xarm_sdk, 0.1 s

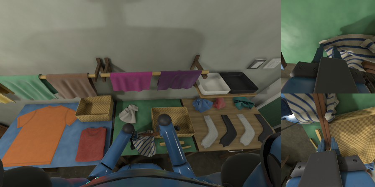R 359 -175 889, 0 -11 -99, 100 -4 0, 21. L 353 48 796, 0 -5 -100, 0 -100 5, 31. Base. Head -3 52. Camera 106 -4 1684, 62 -3 -78, -5 -100 0
right.set_servo_cartesian([359.2, -175.1, 889.4, 179.8, 6.1, 88.0])
right.set_gripper_position(189)
left.set_servo_cartesian([352.9, 47.7, 795.7, 177.1, -0.1, -0.1])
left.set_gripper_position(282)
base.move(0.0, 0.0, 0.0)
head.move(-3.0, 51.6)

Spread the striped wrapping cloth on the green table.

right.set_servo_cartesian([359.2, -175.1, 889.5, 179.8, 6.1, 88.0])
right.set_gripper_position(137)
left.set_servo_cartesian([353.0, 47.7, 793.4, 177.1, -0.1, -0.1])
base.move(-0.1, 0.0, 0.0)
